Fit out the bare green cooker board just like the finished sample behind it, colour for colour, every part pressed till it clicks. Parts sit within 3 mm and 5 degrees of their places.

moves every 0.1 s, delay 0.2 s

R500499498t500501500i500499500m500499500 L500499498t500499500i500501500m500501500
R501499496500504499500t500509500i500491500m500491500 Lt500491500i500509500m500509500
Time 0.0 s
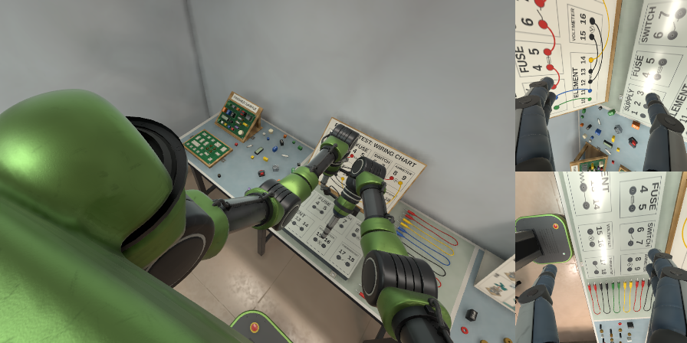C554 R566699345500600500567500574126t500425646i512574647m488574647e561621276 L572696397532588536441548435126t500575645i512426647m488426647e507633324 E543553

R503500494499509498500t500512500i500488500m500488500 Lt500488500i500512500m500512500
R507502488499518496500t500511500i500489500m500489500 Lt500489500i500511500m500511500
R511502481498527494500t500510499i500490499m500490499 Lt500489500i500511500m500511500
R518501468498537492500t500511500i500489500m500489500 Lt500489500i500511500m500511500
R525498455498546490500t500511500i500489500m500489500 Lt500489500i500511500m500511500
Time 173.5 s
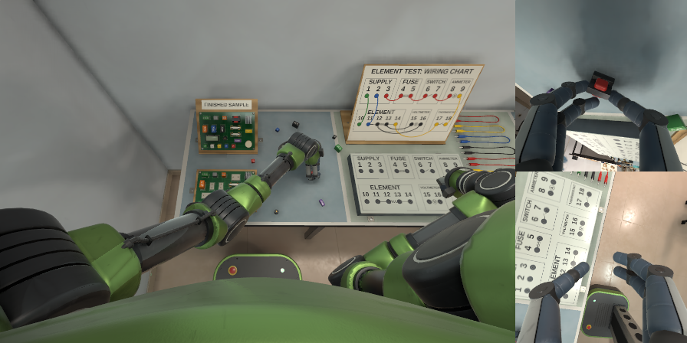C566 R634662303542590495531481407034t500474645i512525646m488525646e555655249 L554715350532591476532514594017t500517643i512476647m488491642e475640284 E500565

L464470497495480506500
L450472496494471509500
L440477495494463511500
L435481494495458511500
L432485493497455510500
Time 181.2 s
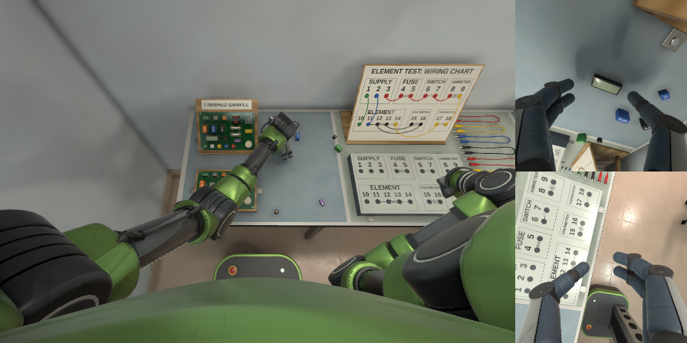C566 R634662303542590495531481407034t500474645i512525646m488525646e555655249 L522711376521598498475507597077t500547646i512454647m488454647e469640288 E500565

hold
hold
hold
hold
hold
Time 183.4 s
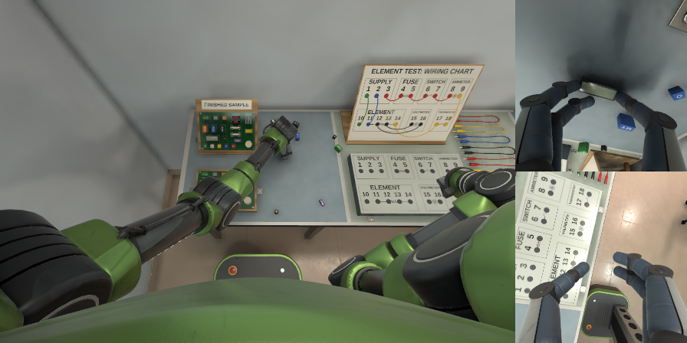C566 R634662303542590495531481407034t500474645i512525646m488525646e555655249 L525717378521598498482506598037t500528644i512464647m488484644e471638291 E500565

L456475466492473501500i500519496
L448479460492468501500t500489498i500520496m500501500
L444483457492465502500m500501500
L443487455493464502500i500517497
L442490455494463503500t500490497i500516497m500499500
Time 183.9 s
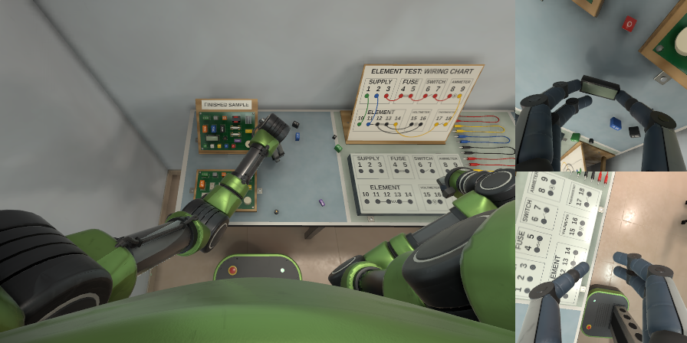C566 R634662303542590495531481407034t500474645i512525646m488525646e555655249 L510706367521598497452513587040t500529645i512465647m488480644e462646279 E500565

L441493455496462503500t500491498i500515497
L441495456497462504500i500515498m500498501
L440499456498462504500i500517497
L440503457500462505500i500518497m500499500
L439508459502463505500
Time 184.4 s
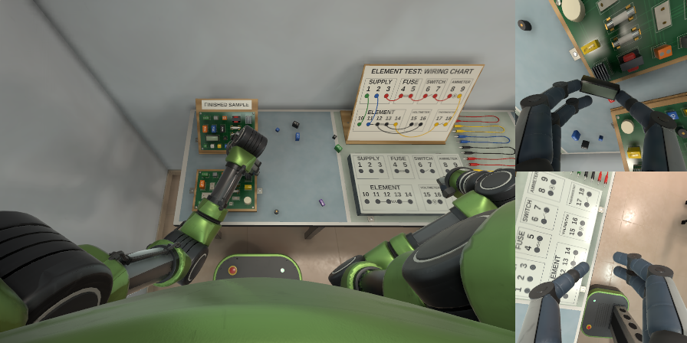C566 R634662303542590495531481407034t500474645i512525646m488525646e556655250 L485701346519598502412516545040t500529645i512465647m488480644e450653261 E500565

L440513463504466505500
L447518470506473504500
L456520478506480504500
L470517487506488503500
L481513493504493502500
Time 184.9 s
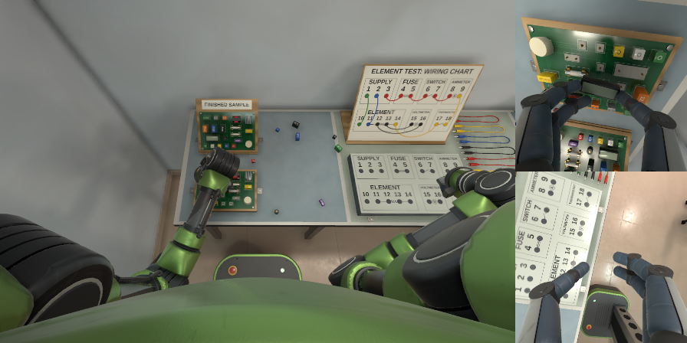C566 R634662304542590495531481407034t500474645i512525646m488525646e556655250 L458705329509599514401510493040t500530645i512465647m488479645e441655242 E500565

L490507496
hold
hold
hold
L500500499
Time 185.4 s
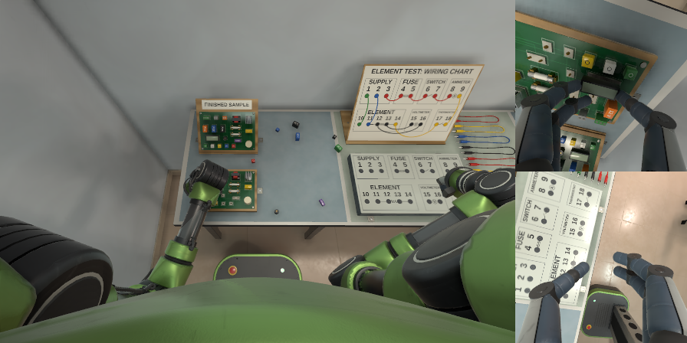C566 R634662304542590495531481407034t500474645i512525646m488525646e556655250 L450710326504598520402508482040t500530645i512465647m488479645e439654235 E500565

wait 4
L498499500501499501500
L497500501501499502500
hold
L499502500
L499503499
L499505499
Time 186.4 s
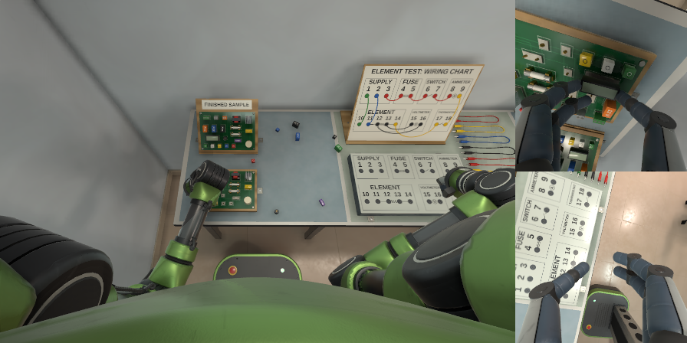C566 R634662304542590495531481407034t500474645i512525646m488525646e556655250 L449711326502598521402506482040t500530645i512465647m488479645e439654235 E500565

hold
hold
hold
hold
hold
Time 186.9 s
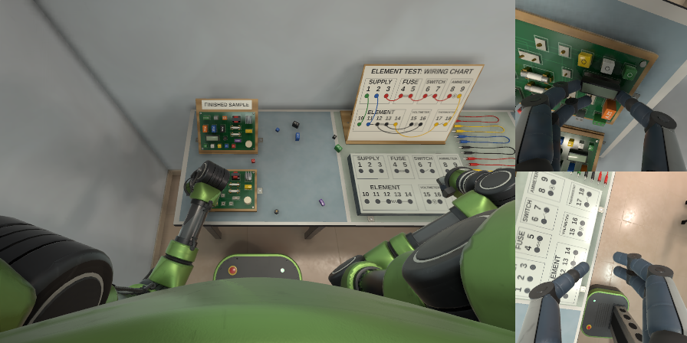C566 R634662304542590495531481407034t500474645i512525646m488525646e556655250 L449712327502598521402506482040t500530645i512465647m488479645e439654236 E500565

hold
hold
L500503498t500481495i500525494m500507498
L500505498t500471489i500533490m500515495
L500507499t500469488i500534489m500516494
L500508499i500535489m500511496
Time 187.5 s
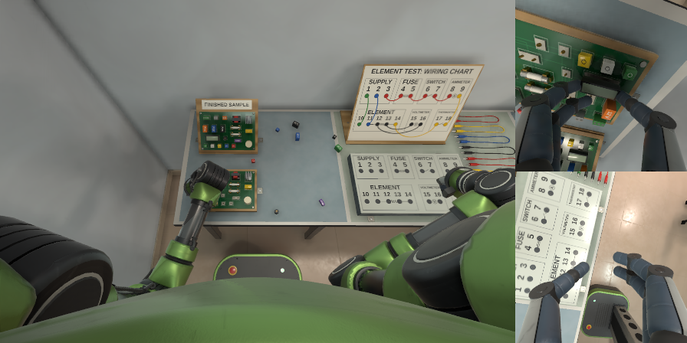C566 R634662304542590495531481407034t500474645i512525646m488525646e556655250 L449712327502598521402506481038t500529645i512465647m488482644e439654236 E500565

L500510498t500473490i500535489m500503499
L501510498t500475491i500532491m500498501
L501511498t500477493i500530492m500496502
L501511499t500478493
Lt500476492i500529494
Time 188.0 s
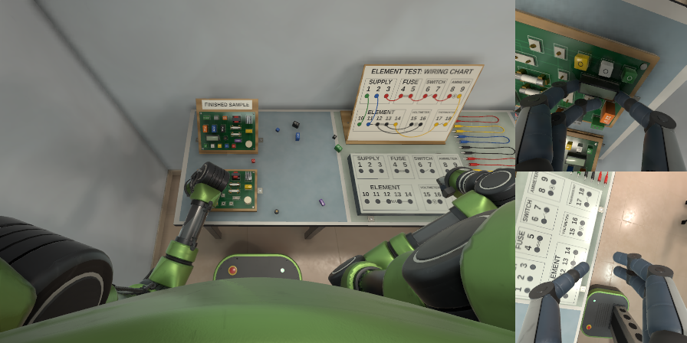C566 R634662304543590495531481407034t500474645i512525646m488525646e556655250 L449714327502598521402506481031t500527644i512464646m488494640e439654236 E500565

hold
Lt500475491
L502510499
L502510499t500475491i500531493m500501500
hold
L501507499t500487496i500516498
L500502499500500500500t500501500i500501500m500499500
L499499500t500502500i500499500m500498500
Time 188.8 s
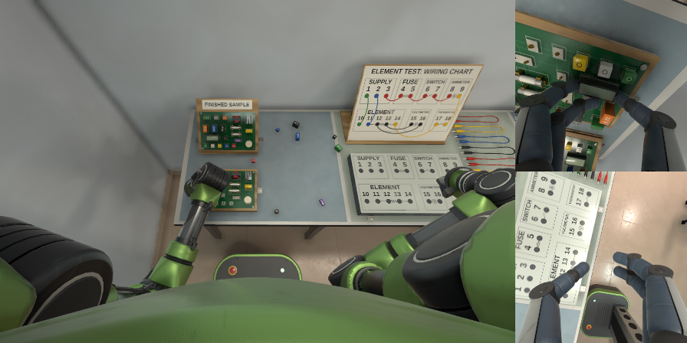C566 R634662304543590495531481407034t500474645i512525646m488525646e556655250 L448714327502598522402506482032t500526643i512463646m488492641e439654236 E500565

Lt500503500i500498500m500496500
L500498500t500503500i500497500m500495500
L500497499t500508501i500493500m500485503
L500492499t500510501i500492500m500477504
L499487499t500508502i500497500m500478505
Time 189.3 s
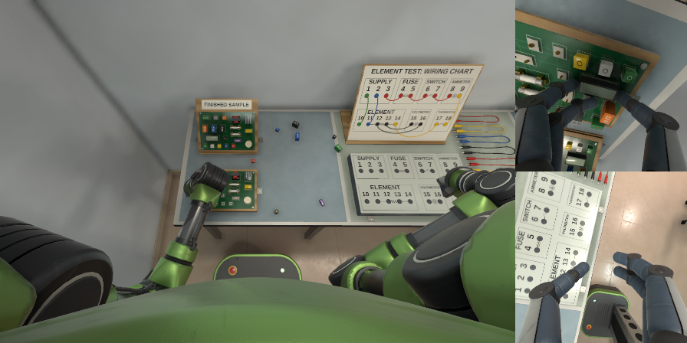C566 R634661304542590495531481407034t500474645i512525646m488525646e556655250 L448714326502598522402506482039t500530643i512459646m488488641e439654235 E500565

L504480499501501499500i500502500m500484503
L513474498500503499500i500506500
L530473497500508499500i500507500m500496500
L548476497499514500500i500505500
L563483496498519500500m500498500
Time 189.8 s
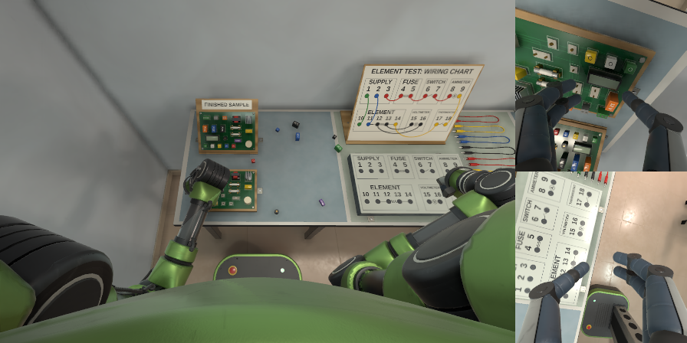C566 R634661304543590495531481407034t500474645i512525646m488525646e556655250 L451706326503598522402507484062t500539645i512458647m488463646e439654235 E500565

L571490496497521500500
L574496496496522500500
L575499496496522500500
L575502495496521501500
L576503495497520501500
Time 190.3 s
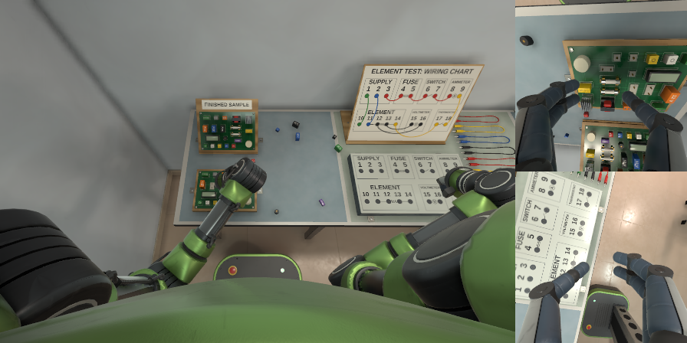C566 R634662304543590495531480407034t500474645i512525646m488525646e556655250 L481700325508598517401506513061t500539645i512461647m488462646e441655244 E500565

L576505495497519502500
L576506496496519502500
L575508496496518503500
L575509496496518503500
L575511496496518503500
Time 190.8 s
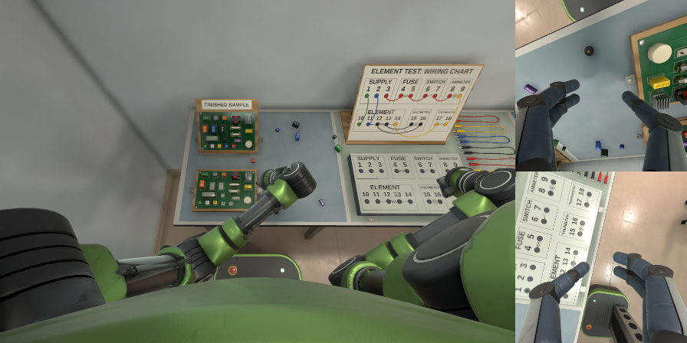C566 R634662304542590495531481407034t500474645i512525646m488525646e556655250 L515702324508599508410504543061t500539645i512461647m488461646e456653257 E500565

L574512495496517503500
L568514495496516503500
L558514496497514502500
L543513497497511501500
L528510498498507500500
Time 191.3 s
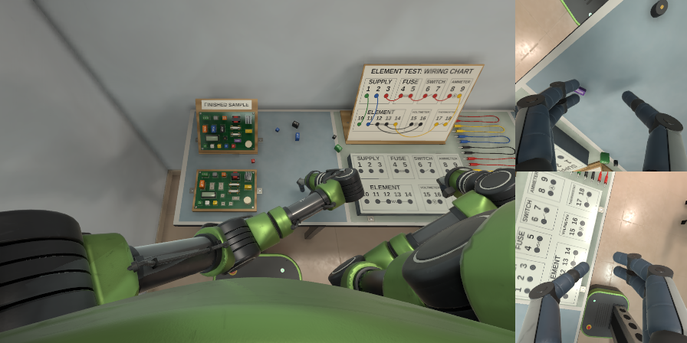C566 R634662303542590495531481407034t500474645i512525646m488525646e555655250 L548708322503600500424502565061t500539645i512461647m488461646e482642269 E500565

L515506499499504500500
L506503499
hold
hold
hold
